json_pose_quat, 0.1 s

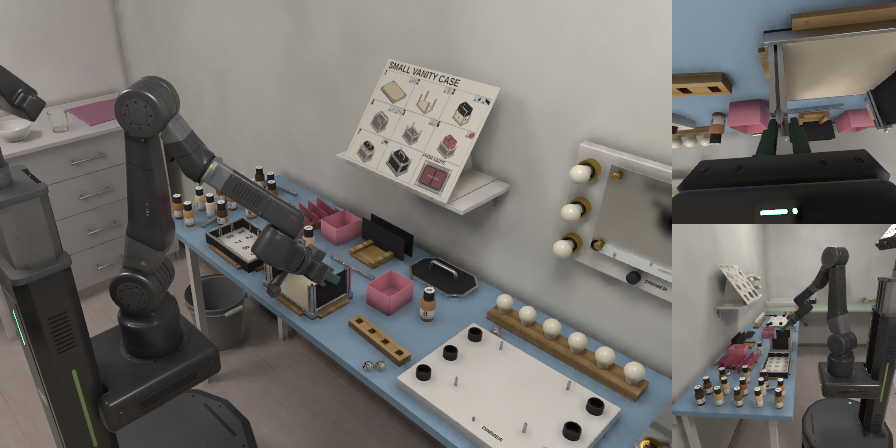R 406 -274 89, 73 -1 -68, 2 100 0, 18. Base. Camera -387 -1127 908, 60 63 -50, 73 -69 0
{"arm": {"position": [0.406, -0.274, 0.089], "rotation": [0.398, 0.011, 0.917, -0.003], "gripper": 0.018}, "base": [0.000, 0.000, 0.000]}

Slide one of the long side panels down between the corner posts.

{"arm": {"position": [0.408, -0.268, 0.116], "rotation": [0.390, 0.022, 0.920, -0.005]}}
